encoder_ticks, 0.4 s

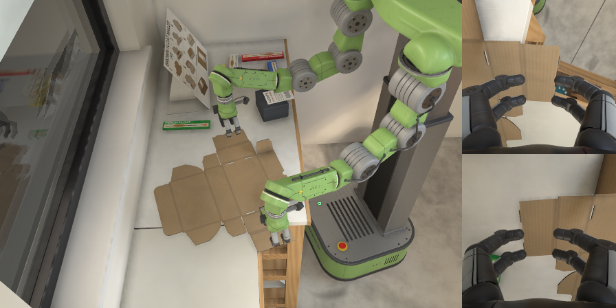R joints 5 0 59 50 131 143 31, 542 -209 49, -1 11 -99, -1 99 11, 42, tips 18 -29 131, 18 29 131, -18 29 131, -18 -29 130. L joints 13 2 59 49 63 -143 -44, 538 274 49, -1 -12 -99, -1 99 -12, 42, tips 18 29 131, 18 -28 130, -18 -28 130, -18 28 130. Torso joints 689. Base. Camera 788 946 1302, -13 -63 -76, -95 29 -8
2105,2049,2721,2621,3537,3672,2395,42,18,-29,131,18,29,131,-18,29,131,-18,-29,130,2196,2068,2714,2603,2769,417,1549,42,18,29,131,18,-28,130,-18,-28,130,-18,28,130,689,0,0,2048

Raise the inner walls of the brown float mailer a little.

2120,2055,2732,2602,3538,3659,2385,42,18,-29,131,18,29,131,-18,29,131,-18,-29,131,2208,2095,2683,2615,2762,407,1541,42,18,30,131,18,-29,130,-18,-29,130,-18,29,130,686,0,0,2048
